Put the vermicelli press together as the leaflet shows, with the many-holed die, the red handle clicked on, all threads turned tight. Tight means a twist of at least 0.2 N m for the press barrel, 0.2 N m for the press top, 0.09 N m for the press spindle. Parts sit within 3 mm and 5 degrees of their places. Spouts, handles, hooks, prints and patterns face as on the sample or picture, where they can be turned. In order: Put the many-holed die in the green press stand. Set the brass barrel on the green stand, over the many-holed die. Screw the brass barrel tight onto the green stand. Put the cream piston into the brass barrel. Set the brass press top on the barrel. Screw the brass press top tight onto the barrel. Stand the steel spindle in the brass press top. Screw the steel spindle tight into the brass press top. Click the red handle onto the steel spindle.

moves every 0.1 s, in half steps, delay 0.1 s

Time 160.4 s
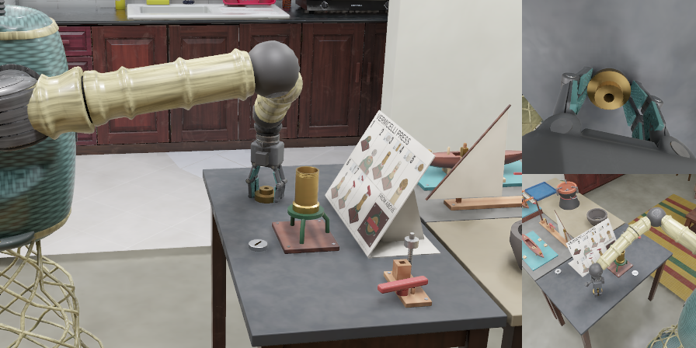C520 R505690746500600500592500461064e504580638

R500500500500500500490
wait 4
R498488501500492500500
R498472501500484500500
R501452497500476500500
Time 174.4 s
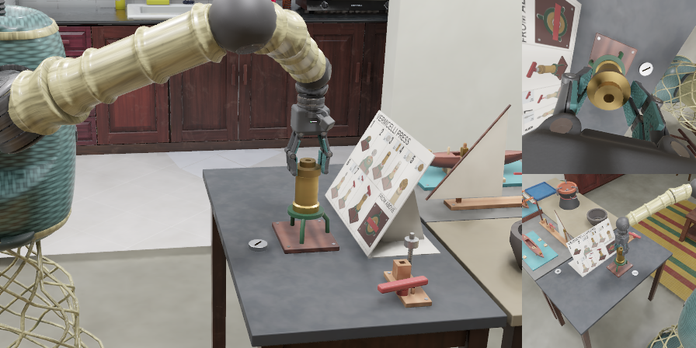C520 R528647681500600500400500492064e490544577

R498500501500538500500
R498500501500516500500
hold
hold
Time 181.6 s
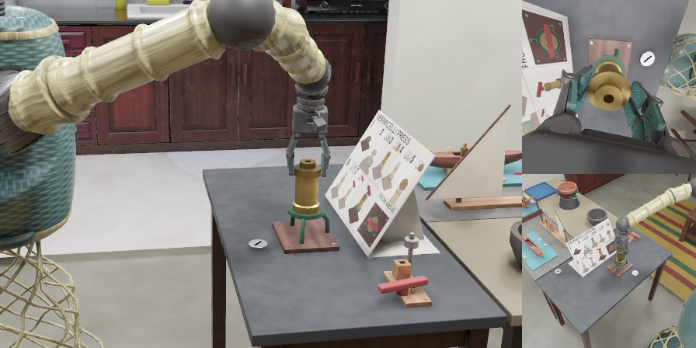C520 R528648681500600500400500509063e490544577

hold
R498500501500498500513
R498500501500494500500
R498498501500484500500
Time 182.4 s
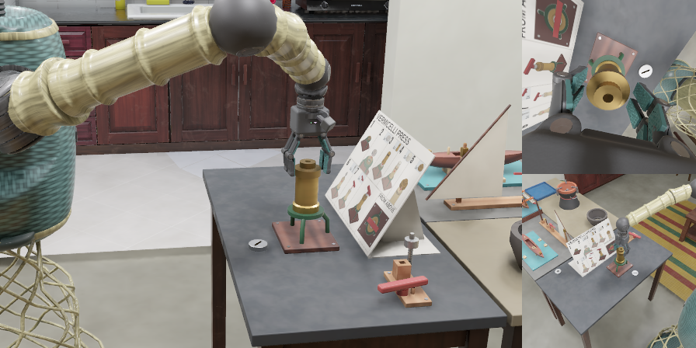C520 R528648681500600500411500453077e491548575

R500498500500396500500e509534482
R500500500501400502500
R500502500500400500500
R499500503502398499500
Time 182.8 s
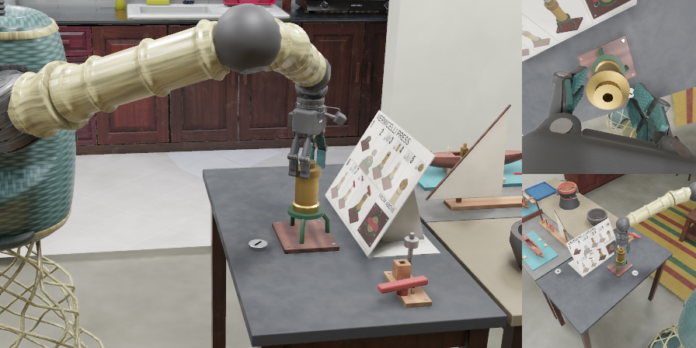C520 R528648681500600500470500405077e493555572

R498498501500400500500
R500498500500400500500
R500500500500400500500
R498500501500400500500e505526489
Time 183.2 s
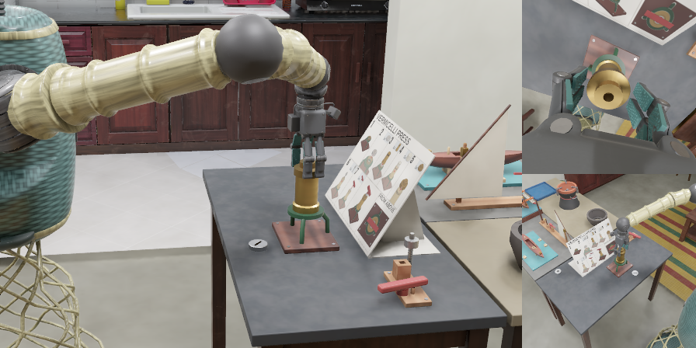C520 R528648681500600500545500410077e494559570

R498500501500398500500
R500500500501398502500
R500500500501400502500
R498500501500400500500
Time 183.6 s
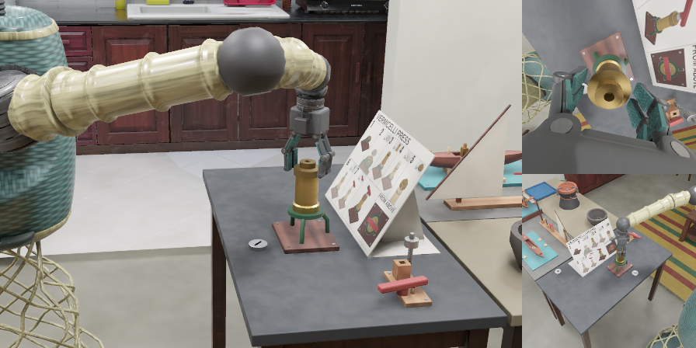C520 R528648681500600500594500467077e495564569

R498500501500400500500
R499500503500400500500e505522497
R501500502502398499500
R500500500500398500500
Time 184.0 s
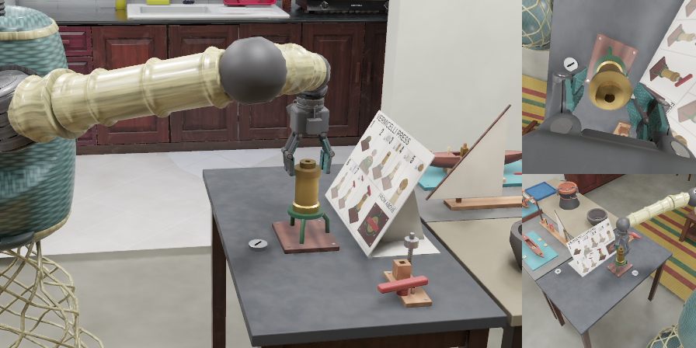C520 R528648681500600500591500542077e496568568

R498498501500400500500
R498500501500400500500
R500500500500400500500e503520493
R500500500500400500500
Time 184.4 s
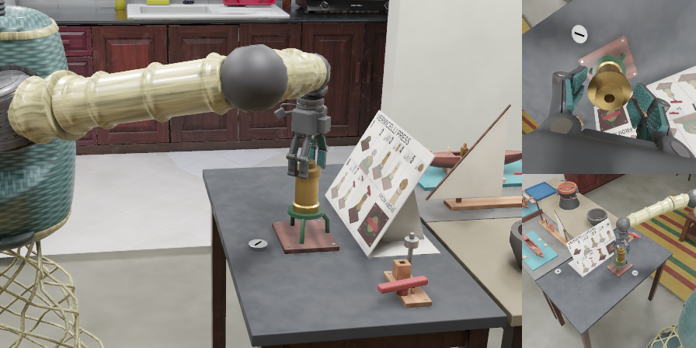C520 R528648681500600500536500593077e496571567

R500500500500400500500
R498498501500398500500
R498498501500398500500
R500500500500400500500
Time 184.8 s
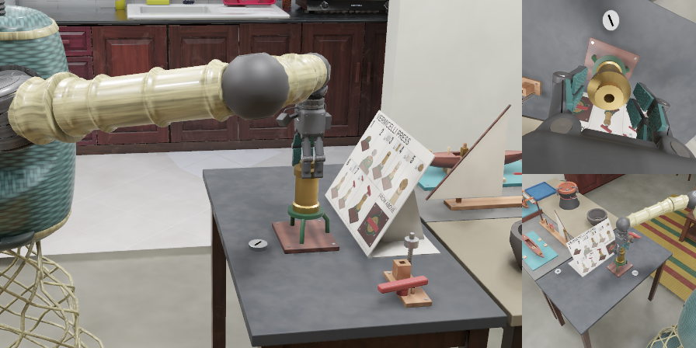C520 R528648681500600500460500592077e497573567

R500500500500402500500e502518496
R500500500500420500500
R500500500500444500475
hold
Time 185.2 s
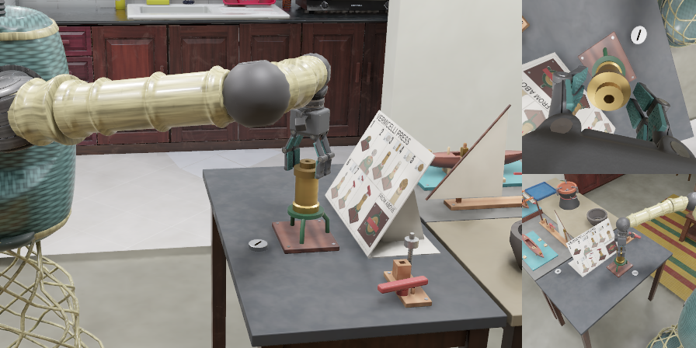C520 R528648681500600500415500553077e497576566

R498500501500502500500
R498500501500542500500
R498500501500580500500
R500500500500600500500
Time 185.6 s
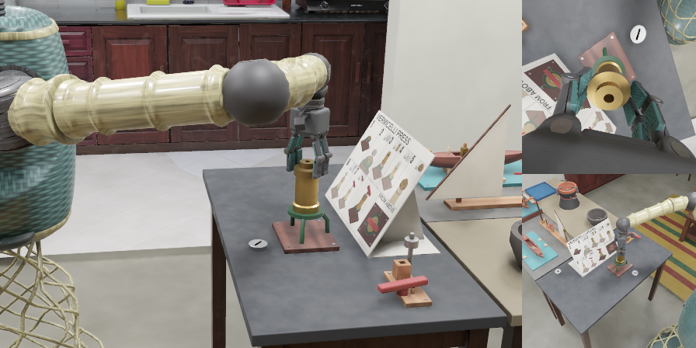C520 R528648681500600500434500575064e497574566

R500500500500604500500e498490501
R500500500500602500500
R500500500500602500500
R500500500500604500500e498490501
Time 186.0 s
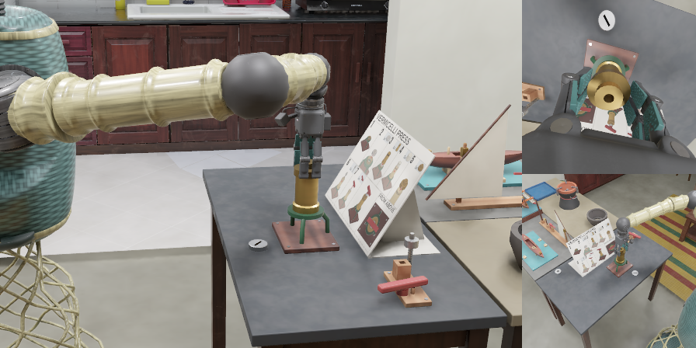C520 R528648681500600500506500600064e496571567

R500500500500604500500
R502500499498602501500
R502500499498602501500
R501500497498602501500e498488504
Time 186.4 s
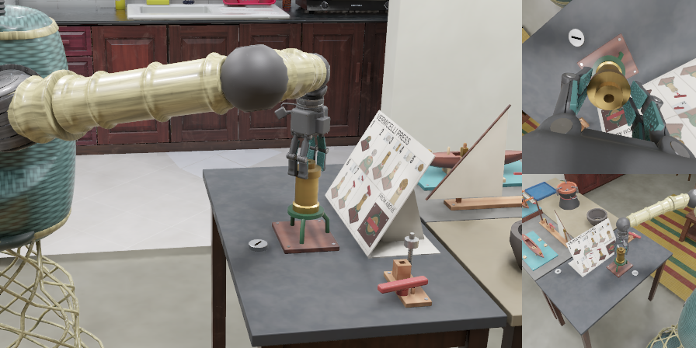C520 R528648681500600501575499566064e496568568

R501500497498602501500
R501500497498604501500
R499500498498604501500
R499500498498602501500e498488504
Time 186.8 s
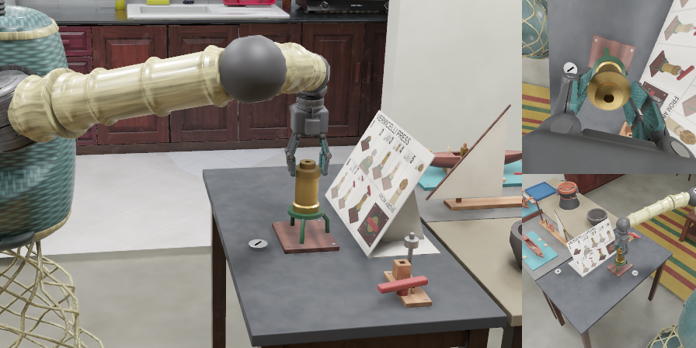C520 R528648682501600501600499493064e495565569

R498500497498602501500
R498500497498602501500
R498500497499602503500
R498502497499604503500
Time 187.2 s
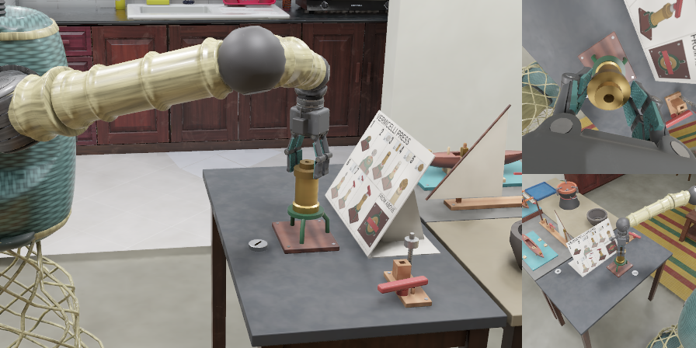C520 R529648682501600500566500425064e494561570

R496500498499604503500e497484507
R496500498501602502500
R496500498501604502500
R497500499501616502500
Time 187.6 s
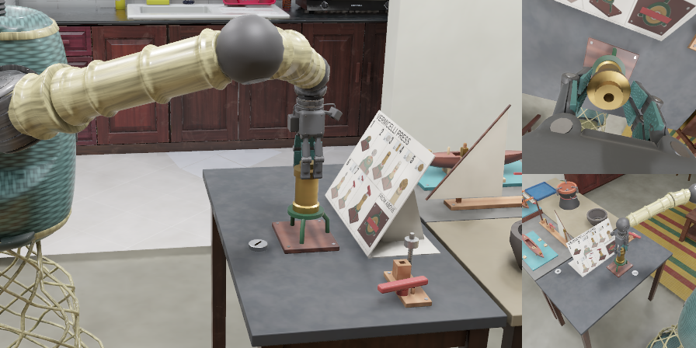C520 R527648681501600501502501400064e493557571

R506500498498622501500e496476512
R505500497498618501500
R501502497499618498500
R499502498500618500500
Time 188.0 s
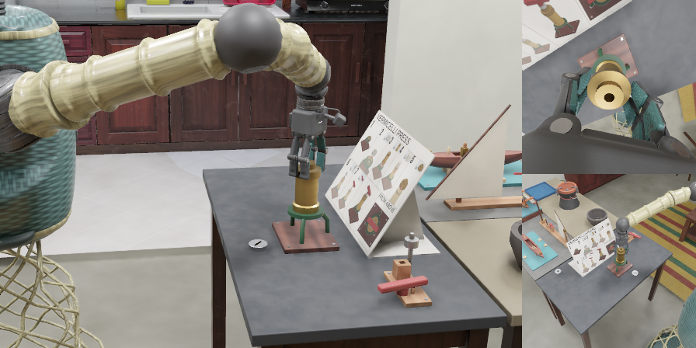C520 R528648681500600500430500429064e492552573

R499500498498606501500
R497500499498576501500
R499500498497552499500
R498500497500528500500e498498501
